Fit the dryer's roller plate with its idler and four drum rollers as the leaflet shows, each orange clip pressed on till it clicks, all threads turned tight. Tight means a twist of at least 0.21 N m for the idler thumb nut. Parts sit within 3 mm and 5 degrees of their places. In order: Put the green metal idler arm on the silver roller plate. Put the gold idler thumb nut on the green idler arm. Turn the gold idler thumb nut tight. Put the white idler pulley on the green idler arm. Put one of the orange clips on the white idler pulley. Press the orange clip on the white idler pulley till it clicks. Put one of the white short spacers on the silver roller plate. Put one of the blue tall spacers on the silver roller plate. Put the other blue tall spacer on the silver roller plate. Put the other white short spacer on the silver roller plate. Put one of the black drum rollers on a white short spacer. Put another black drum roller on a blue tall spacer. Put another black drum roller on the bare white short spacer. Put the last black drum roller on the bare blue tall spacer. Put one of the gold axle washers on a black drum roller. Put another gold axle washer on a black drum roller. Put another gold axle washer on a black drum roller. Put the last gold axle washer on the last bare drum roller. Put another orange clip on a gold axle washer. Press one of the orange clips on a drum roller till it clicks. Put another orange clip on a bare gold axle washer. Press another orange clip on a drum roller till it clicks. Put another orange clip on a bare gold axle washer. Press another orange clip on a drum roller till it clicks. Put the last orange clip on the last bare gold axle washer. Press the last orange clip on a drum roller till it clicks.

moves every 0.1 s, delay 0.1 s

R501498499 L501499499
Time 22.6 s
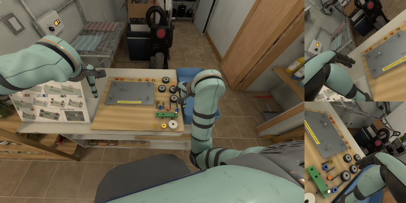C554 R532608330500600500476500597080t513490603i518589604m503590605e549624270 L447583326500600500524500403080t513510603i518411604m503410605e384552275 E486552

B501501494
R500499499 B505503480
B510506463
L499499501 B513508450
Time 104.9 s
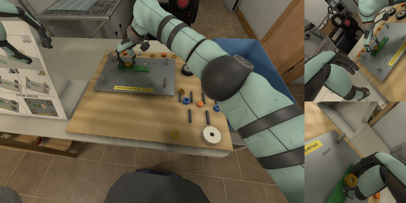C559 R471586348500600500401500513032t513517604i518562605m503561605e536548288 L435540306500600500470500405042t512488604i517434605m503433605e371519242 E507542

hold
Rm500495500
Rt500499500i500496500m500495500
Rm500495500
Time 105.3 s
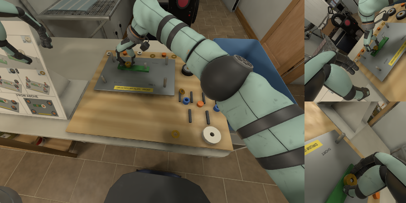C559 R471586348500600500401500513024t513520605i518558605m503556605e535547288 L435539306500600500470500405042t512488604i517434605m503433605e371519242 E507542

Ri500496501m500499500
Ri500496500
Ri500495500
Rt500506499i500497499m500497499
Rt501510498i500495498m500495498
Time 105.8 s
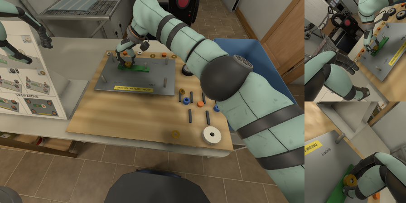C559 R470586348500600500401500513024t513518604i518555606m503555606e535547288 L435540306500600500470500405042t512488604i517434605m503433605e371519242 E507542

Rt501511498i499494498
Rt501511498i499493498m500495499
R502498499501513500500
R502498499501530500500t500510498
R503498498500540500500t499512497i500492497m501495498
R502499498500546501500t500513497i500491497e519484504
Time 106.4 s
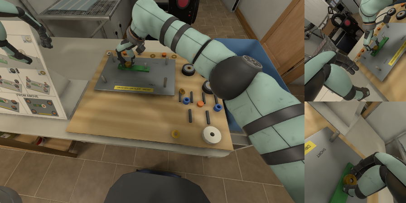C559 R471586348501600501406500535020t514521604i518554605m503553606e544549290 L435540306500600500470500405042t512488604i517434605m503433605e371519242 E507542

R501499497500550501500t500514496i499489496m501493497
R501498497500551501500i499490497
R501498497500552500500m500492497
R501498498500552500500
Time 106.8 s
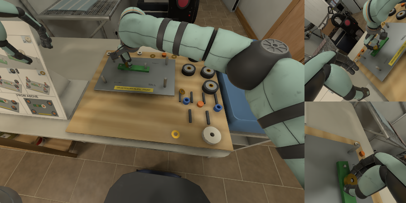C559 R471586348500600500454500589020t512522604i518555605m504554606e547541290 L435540306500600500470500405042t512488604i517434605m503433605e371519241 E507542

R501498497501545500500
R501498497501526500500
R501498497
hold
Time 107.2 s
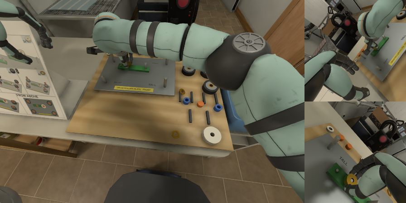C559 R471586348500600500514500599020t512522604i518554605m503554606e534537287 L435540306500600500470500405042t512488604i517434605m503433605e372519242 E507542

hold
Rt501509498i499493498m500495498
Rt500502500i500498500m500499500
Rt500499500i500501500m500501500
Rt500498500i500501500m500501500
Rt500498500i500502500m500502500
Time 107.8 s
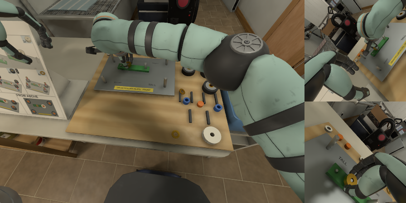C559 R471586348500600500515500599022t513521604i518556606m503555606e533537286 L435540306500600500470500405042t512488604i517434605m503433605e371519241 E507542

Rt500497500i500502500m500502500
Rt500497500i500503500m500504500
Rt500498500i500503499m500503499
hold
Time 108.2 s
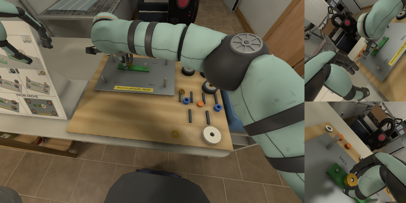C559 R471586348500600500515500599028t513518604i518559606m503558606e533537287 L435540306500600500470500405042t512488604i517434605m503433605e371519242 E507542

Rm500503500
R501498499500494500500i500501500m500502500
R501499499500474500500
R501499498500456500500
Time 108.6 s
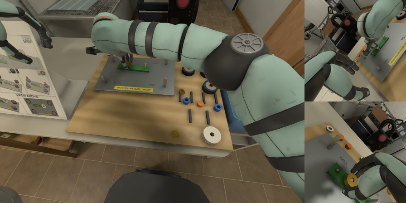C559 R471586348500600500511500599031t512517604i518561605m503562606e534537287 L435540306500600500470500405042t512488604i517434605m503433605e371519242 E507542

R503498498500450500500e534514508
R503498499500448500500
R501498499500448501500
R500498500500450501500
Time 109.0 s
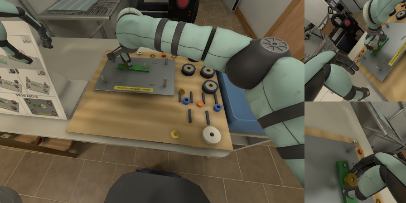C559 R471586348501600500442501582032t512517604i518561605m503562605e548542290 L435540306500600500470500405042t512488604i517434605m503433605e371519242 E507542

R501498500500454501500
R501499499500458500500
R501500498500471500500
R501500496500488501500
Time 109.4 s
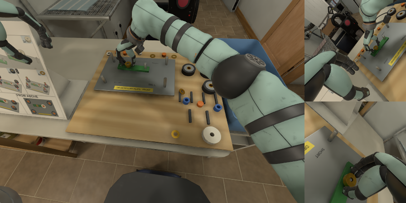C559 R471586348501600500403501524032t512517604i518561605m503562605e539548289 L435540306500600500470500405042t512488604i517434605m503433605e371519241 E507542

R502498497501497500500
hold
hold
Rt500501500m501498499
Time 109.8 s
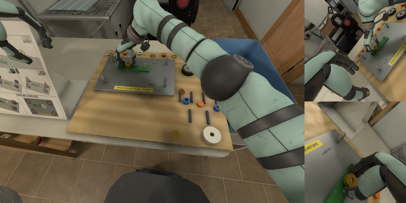C559 R471586348500600500401500513032t512517604i518561605m503562605e535547288 L435540306500600500470500405042t512488604i517434605m503433605e371519242 E507542

R501498497t500505500i500496500m501494499
Rm500495500
Ri500496500m500496500
Rt500499500i500496500m500496500
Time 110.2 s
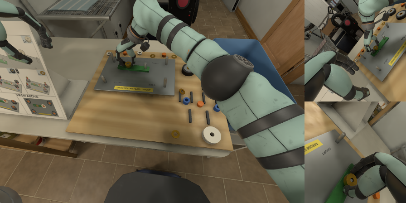C559 R471586348500600500401500513026t513520604i518559605m504558605e536547288 L435540306500600500470500405042t512488604i517434605m503433605e371519241 E507542

Ri500496500m500495500
Ri500501500
Rt500505499i499498499m500500499
Rt501511498i499495499m500499499
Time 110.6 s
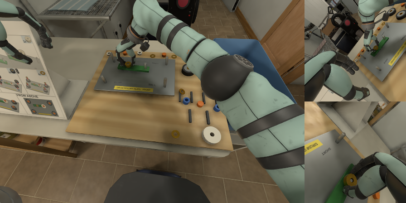C559 R471586348500600500401500513024t512519604i518556605m503554605e535547288 L435540306500600500470500405042t512488604i517434605m503433605e371519241 E507542

Rt501513497i499493498m500498498
R502498497500501500500m500497499
R501497498500514500500i500493498m500496499
R501497498500531500500
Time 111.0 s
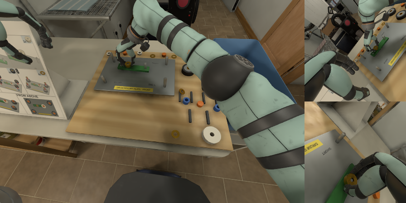C559 R471586348500600500401500514021t513522604i517556605m503555605e536548288 L435540306500600500470500405042t512488604i517434605m503433605e371519242 E507542

R502498498500541501500t501512497i500493498
R501498498500547501500t501514497i499492498m500495498e518482503
R501498497500550500500t501515496i499490497m501494498
R501498497500551500500t502515496
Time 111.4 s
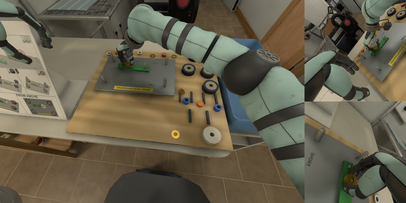C559 R470586348500600500425501566020t512522604i518555605m503555605e548545290 L435539306500600500470500405042t512488604i517434605m503433605e371519241 E507542

R501498498500552500500t502513496
R501498498501552500500
R501498498501544500500
R501497498501523499500
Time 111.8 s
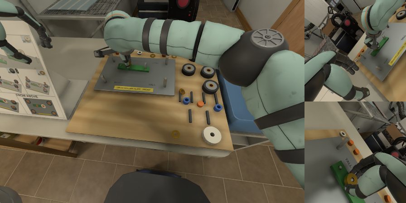C559 R471586348500600500494500600020t512523604i518556605m504556605e539536288 L435539306500600500470500405042t512488604i517434605m503433605e371519241 E507542

hold
R501498497500501500500t502512497i499491498
Rt501509498i499493498m500495498
Rt501510498i499492498m500494498
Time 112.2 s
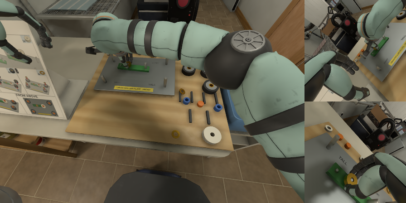C559 R471586348500600501515500599020t512523604i518556605m504555605e533535286 L435539306500600500470500405042t512488604i517434605m503433605e371519241 E507542

Rt501506499i500495499m500497499
Rt500501500i500499500m500499500
Rt500499500i500501500m500501500
R501498498t500499500i500501500m500501500
Rt500498500i500502500m500502500
Rt500497500i500502500m500502500
Ri500503500m500503500
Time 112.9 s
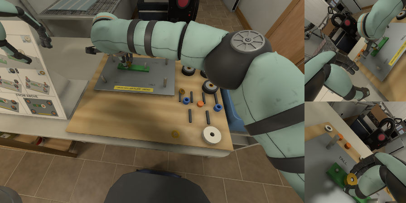C559 R471586348500600500515500599024t513521604i518558606m504558606e533536286 L435539306500600500470500405042t512488604i517434605m503433605e371519242 E507542

hold
Ri500501500m500502500
Rt500499500
R501498498500492500500
R501498498500472500500t500499500
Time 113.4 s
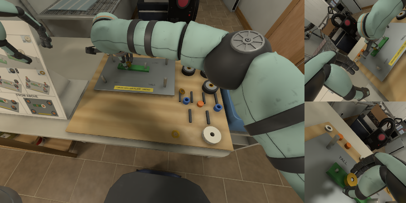C559 R471586348500600500515500599030t512518604i518561606m504561606e533536286 L435539306500600500470500405042t512488604i517434605m503433605e371519242 E507542

R502499499500455500500e535510510
R502499499500449500500
R502498499500448500500
R501498499500448501500
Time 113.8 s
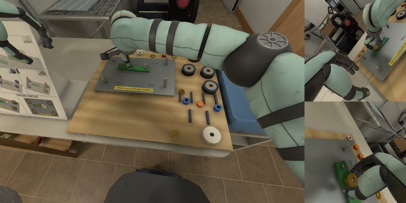C559 R471587348501600500458500591031t512518604i518561606m504561606e546540290 L435540306500600500470500405042t512488604i517434605m503433605e371519242 E507542

R501498500500449501500
R501498500500453500500
R501498499500459501500
R501499497500474501500
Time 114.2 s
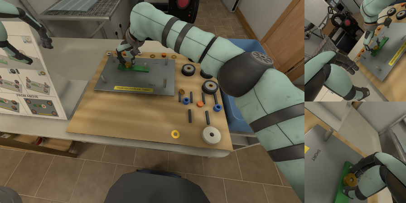C559 R471586348501600500407501536031t512518604i518561606m504561606e544548290 L435540306500600500470500405042t512488604i517434605m503433605e371519241 E507542

R501500496500490500500
hold
R502498498
hold
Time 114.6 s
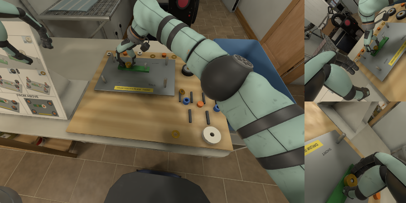C559 R471586348500600500401500513031t512518604i518561606m504561606e535547288 L435540306500600500470500405042t512488604i517434605m503433605e371519242 E507542

hold
Rt500502501i500497500m500497500
Rt500504501i500494500m500494500
Rt500505500
Rt500506500i500494500m500494500
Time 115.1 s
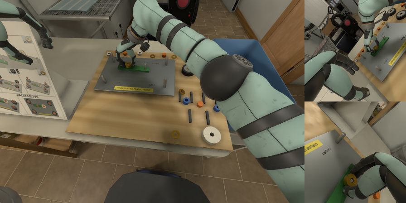C559 R471586348500600500401500513027t512519605i518559606m504559606e535547288 L435540306500600500470500405042t512488604i517434605m503433605e371519242 E507542

Rt500501500i500498500m500494500
Rt500502499i500498499m500499499
Rt501509497i499495498m500498498
Rt501515496i499491498m500496498
R502498498501502500500t501517495i499490497m500495498
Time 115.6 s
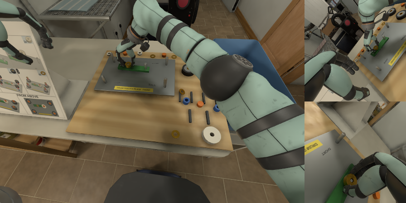C559 R471586348500600500401500513022t512520605i518555605m504555605e535547288 L435540306500600500470500405042t512488604i517434605m503433605e371519242 E507542

R501497498501516500500t501516496
R501497498500532500500t501517496i499489497m500495498
R502498498500542501500t501518495e530491506
R501498498500547501500
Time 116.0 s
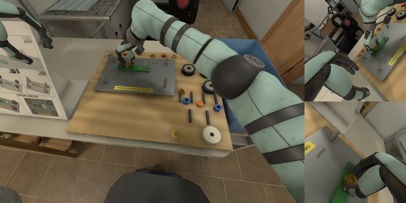C559 R471586348501600500407501537020t512521604i518554605m503554605e544549290 L435540306500600500470500405042t512488604i517434605m503433605e371519242 E507542

R501498497500550501500m500494498
R501498498500551501500
R501498498500552500500
R501498498500552500500
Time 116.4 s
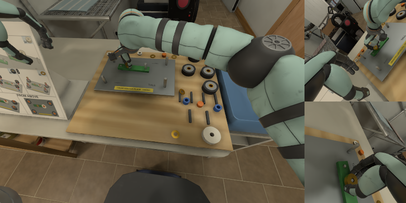C559 R471587348500600500458500591020t512523604i517555606m503555606e546539290 L435540306500600500470500405042t512488604i517434605m503433605e371519241 E507542

R501498498500542500500
R501498497500521499500
hold
R502498497500501500500
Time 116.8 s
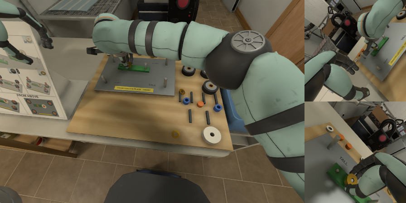C559 R471587348500600500514500599020t512523604i517555606m503555606e533536286 L435540306500600500470500405042t512488604i517434605m503433605e372519242 E507542

hold
hold
Rt501509498i500493498m501496499
Rt500501500i500499500m500499500
